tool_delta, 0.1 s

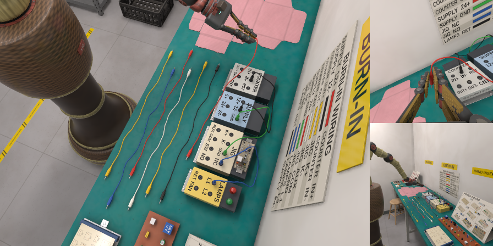R 215 726 656, 83 45 -33, -51 36 -78, 10. Base. Camera 895, -4 92 39, 100 5 0

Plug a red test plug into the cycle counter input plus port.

R517530510506523478490 B500500500
